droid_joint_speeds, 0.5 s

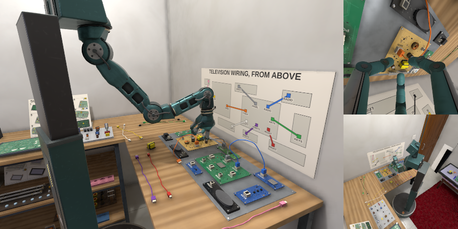R joints 35 32 82 -6 -109 -103, 517 -208 905, 24 49 -84, 32 78 54, 36, tips 0 -25 153, 23 14 153, -23 13 152. Torso joints 710. Base. Camera -214 -776 1294, 65 70 -28, 72 -69 -5

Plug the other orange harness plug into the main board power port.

[-0.15, -0.33, 0.90, -0.44, 0.01, -0.23, 0.77, 0.000, 0.000, 0.000, 0.000, 0.000, 0.000, 0.000, 0.000, 0.000, 0.000, 0.000, 0.000, 0.000]
